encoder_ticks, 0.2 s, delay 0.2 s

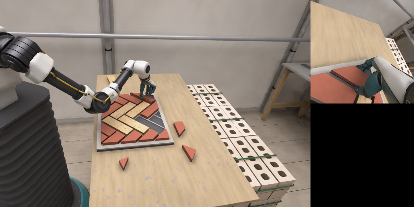R joints 26 33 82 27 -84 10, 515 -467 940, -20 5 -98, 95 -25 -21, 46, tips 15 15 125, 24 76 126, 6 76 125, -11 42 56, -22 42 51. Torso joints 424. Base. Camera -480 -819 1616, 79 22 -57, 32 -94 8
2342,2422,2981,2350,1094,2157,46,15,15,125,24,76,126,6,76,125,-11,42,56,-22,42,51,424,0,0,2048

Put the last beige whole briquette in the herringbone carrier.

2372,2380,3034,2287,1025,2210,75,15,1,125,24,92,126,6,92,125,-10,40,61,-22,40,55,424,0,0,2048
